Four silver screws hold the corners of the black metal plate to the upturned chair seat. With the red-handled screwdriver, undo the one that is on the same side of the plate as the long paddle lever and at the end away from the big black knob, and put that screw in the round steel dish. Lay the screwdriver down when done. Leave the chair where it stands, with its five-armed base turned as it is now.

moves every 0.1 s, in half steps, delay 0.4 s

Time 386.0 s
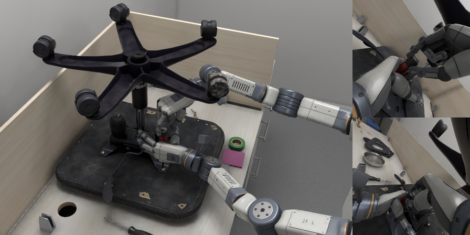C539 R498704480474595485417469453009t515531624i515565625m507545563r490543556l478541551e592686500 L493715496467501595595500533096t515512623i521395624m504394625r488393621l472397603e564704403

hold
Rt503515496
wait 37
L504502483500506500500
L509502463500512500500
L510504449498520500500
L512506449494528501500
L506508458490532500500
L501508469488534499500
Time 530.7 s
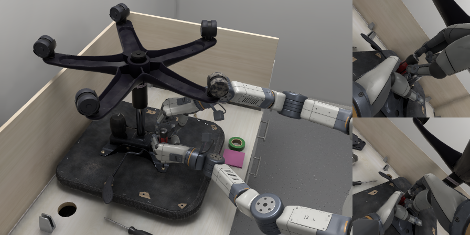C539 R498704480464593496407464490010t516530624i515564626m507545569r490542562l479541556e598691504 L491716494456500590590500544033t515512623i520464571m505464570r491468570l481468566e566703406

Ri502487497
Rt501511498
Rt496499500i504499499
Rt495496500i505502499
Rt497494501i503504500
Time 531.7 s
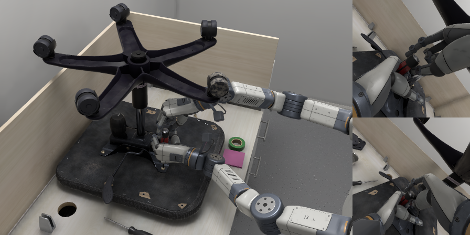C539 R498705480465593496407464490006t500532624i531562625m507545569r490542562l479541556e598691504 L491716494456500590590500544033t515512623i520464571m505464570r491468570l481468566e566703406

Rt504510498i500490498 Li501500501
Rt501514498i502487498 Li501501502
Rt498512498i502487498 Li501501503
Li500501501
Rt497512497i503487497 Li499500500
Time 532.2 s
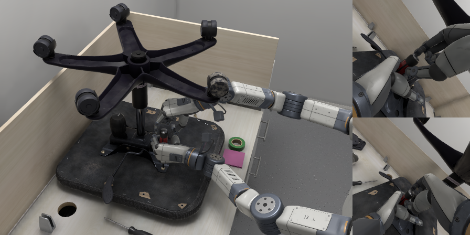C539 R498705480464593496407464490016t517526623i515568625m507545569r490542562l479541556e598691504 L491716494456500590590500544034t515512623i520463569m505464570r491468570l481468566e566703406

Rt496513497i504487496 Li499500499
Rt495513497i505487496
Rt496514497i505487496
Rt497515497i504486496
Rt499515498i503486497 Li500499499
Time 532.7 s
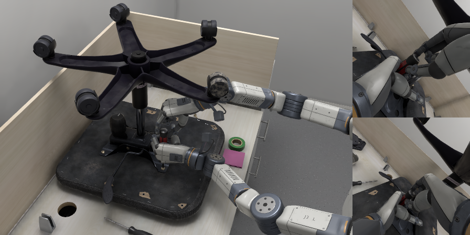C539 R498704480464593496407464490012t515528624i516565626m507545569r490542562l479541556e598691504 L491716494456500590590500544033t515512623i521464571m505464570r491468570l481468566e566703406

Rt500514498 Li500499498m501500500
R500500502t496503500i503498500 Li500499497
Rt494500499i503502499 Lm502500499
Rt494498499i503503499 Li500500497
Rt500495500i499505500 Lm500500499
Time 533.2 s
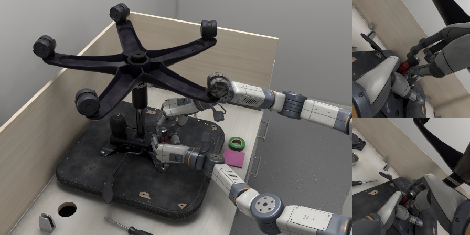C539 R498705480465593496407464490004t506533624i527560626m507545569r490542562l479541556e598691504 L491716494456500590590500544033t515512623i520464571m505464571r491468570l481468566e566703407

Rt508493500i492506500 Lm499500500
Rt515493500i486506500 Li501500499
Rt515495500i486504500 Li501500501m499500501
Rt510501499i491498499 Li501500502
Rt504507499i497492499 Li500500503
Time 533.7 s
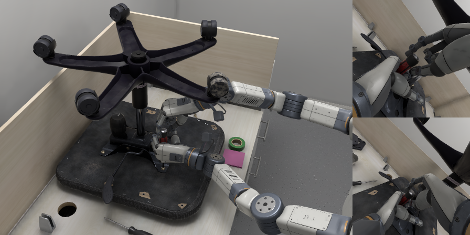C539 R498705480464593496407464490007t500532623i531563625m507545569r490542562l479541556e598691504 L491716494456500590590500544033t515512623i520464569m507464570r491468570l481468566e566703406

Rt501512498i501487498 Li499500502
Rt498511498i502487498 Li498500501
Li499500499
Rt497510497i503489497
Rt497511498i504489497
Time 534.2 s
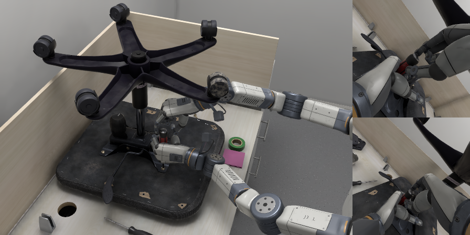C539 R498705480464593496407464490013t517528623i515566625m507545569r490542562l479541556e598691504 L491716494456500590590500544033t515512623i521464571m505464571r491468570l481468566e566703406

Rt496511498i505489497
Rt496512498i505489497
Rt496512498i504488497
Rt498512498i503487497
Rt499512498
Rt497501500i504498500
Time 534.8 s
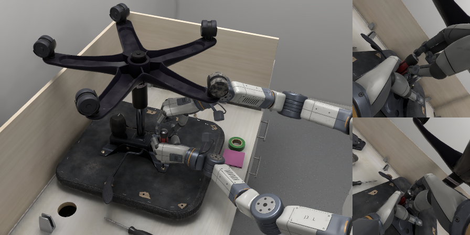C539 R498704480464593496407464490008t511531623i520563626m507545569r490542562l479541556e598691504 L491715494456500590590500544033t515512623i519464571m505464571r491468570l481468566e566703406

Rt496498500i504501499
Rt495496500i505503499
R498502500t499495501i502504500
Rt505493500i495507500 Li501500499
R500500500t513492500i488507500 Li501500498
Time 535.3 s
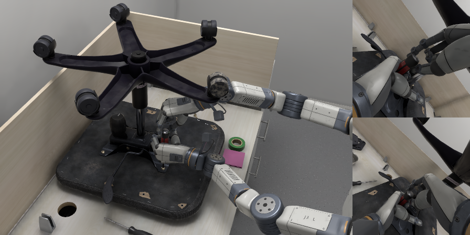C539 R498704480464593496407464490001t503536623i528559626m507545569r490542562l479541556e598691504 L491716494456500590590500544033t515512623i519464571m505464571r491468570l481468566e566703406

Rt516494500i485505500 Li501499498
Rt513498500i490501500 Li501499498
Rt507505499i495495500 Li500499499
Rt504511498i500489499 Li499500501
Rt501514498i501486498 Li498501502
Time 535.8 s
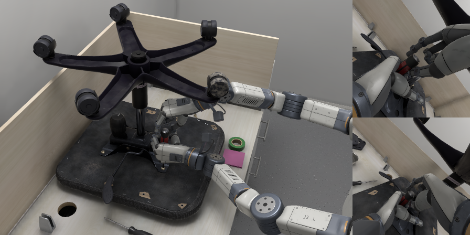C539 R498705480464593496407464490014t508527624i523567625m507545569r490542562l479541556e598692504 L491716494456500590590500544033t515512623i520464570m505464571r491468570l481468566e566703406

Rt498512498i502487497 Li498501504
Li500500501
Rt497512497i503487497
Rt497512497i504487497
Rt496513497i504487496
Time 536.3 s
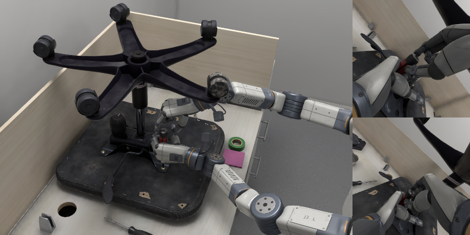C539 R498705480464593496407464490013t517528624i515566626m507545569r490542562l479541556e598691504 L491716494456500590590500544033t515512623i519464570m505464571r491468570l481468566e566703406

Rt497513497i504487496
Rt497513497i503487496
Rt499514497i502487496
Rt500513497 Li500500499
Rt498501500i502499500 Li501501498
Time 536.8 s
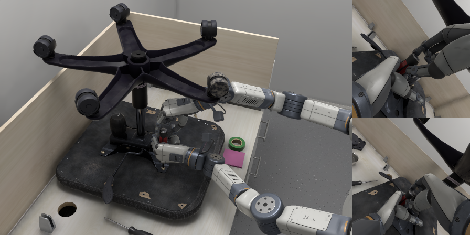C539 R498705480465593496407464490011t512529624i519565626m507545569r490542562l479541556e598691504 L491716494456500590590500544033t515512623i520463571m505464571r491468570l481468566e566703406

Rt497497500i503502500 Li501501497
Rt498497500i502503500
Rt502496500i498504500
Rt508497500i493504500 Li499499499
Rt511497500i489503500 Li499498501
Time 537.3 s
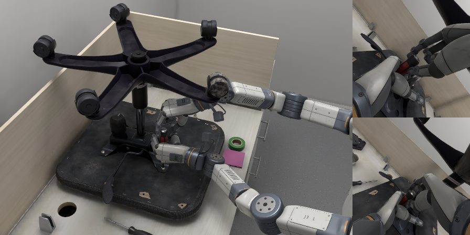C539 R498705480465593496407464490008t507531624i524563626m507545569r490542562l479541556e598692504 L491716494456500590590500544033t515512623i520464571m505464571r491468570l481468566e566703406

Rt510500499i491500499 Li499498502
Rt506503499i496496499 Li499498503
Rt502509498i500491498
Rt501512498i502487498 Li500500501
Rt498512498i502488498 Li501501499
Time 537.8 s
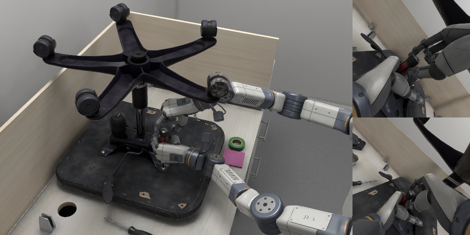C539 R498705480464593496407464490016t514525624i517569626m507545569r490542562l479541556e598692504 L491716494456500590590500544033t515512623i520464569m505464571r491468570l481468566e566703406

Li502502498
Li501501498
hold
Rt498510498
Li499500499
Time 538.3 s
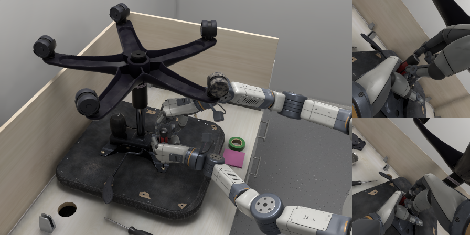C539 R498705480464593496407464490011t517529623i515565626m507545569r490542562l479541556e598692504 L491716494456500590590500544034t515512623i519463572m505464571r491468570l481468566e566703406

Ri503488496
Rt497511497 Li498501499
hold
Rt498501500i501499500 Li500500499
Rt499498500i501502500 Li501500499
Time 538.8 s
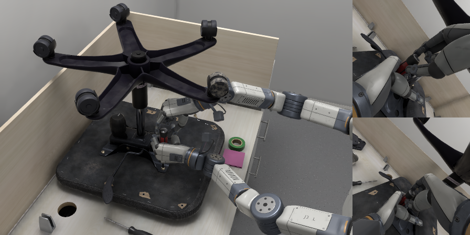C539 R498705480464593496407464490011t516529624i516565626m507545569r490542562l479541556e598691504 L491716494456500590590500544033t515512623i520464570m505464571r491468570l481468566e566703406

Rt499496500i501504500 Li503499499
Rt501497499i500503499 Li503499500
Rt503498500i498502500 Li502498501
Rt504499500i496501500
Rt504500500 Li499499501
Rt502503500i498497500 Li498501500
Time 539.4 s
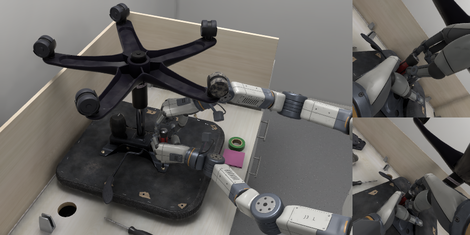C539 R498705480465593496407464490014t513527624i518567626m507545569r490542562l479541556e598691504 L491716494456500590590500544033t515512623i520464569m505464571r491468570l481468566e566703406

Rt501507499i500492499 Li497502500
Rt500512498i501487498 Li497503499
Rt500513497i502487497 Li499501499
Rt498511498 Li501500499
hold
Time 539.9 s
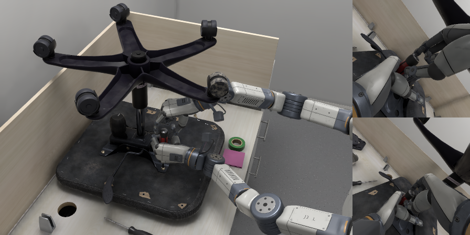C539 R498705480464593496407464490017t518525624i515569625m507545569r490542562l479541556e598692504 L491716494456500590590500544034t515512623i521463571m505464571r491468570l481468566e566703406

Rt498510497 Li501499500
Li501498500
Li501498500
Rt499510497 Li501498500
Ri503490497
Li500501500
Li499502500
Rt501498500i500502500 Li498504499
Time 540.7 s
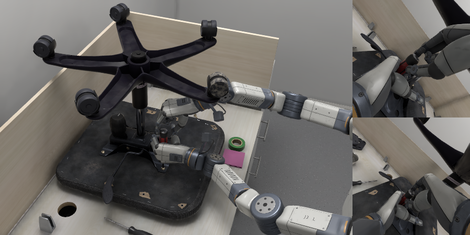C539 R498705480465593496407464490010t515530623i515564625m507545569r490542562l479541556e598691504 L491716494456500590590500544034t515512623i520463570m505464571r491468570l481468566e566703406

Rt501495500i500505500 Li498503499
Ri499504500 Li499500499
Rt502497500 Li501499500
Rt502499500i498501500 Li502497500
Rt503500500 Li502496501
